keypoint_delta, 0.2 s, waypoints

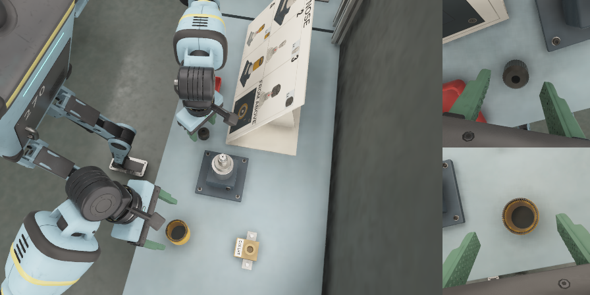R -120 705 116, 42 90 -8, -20 1 -98, 88. L -48 766 372, 0 100 0, -68 0 -73, 58. Camera 810, 0 92 38, 100 0 0

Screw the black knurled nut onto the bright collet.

R498515498501501496494501497 L500500501500500499500501499
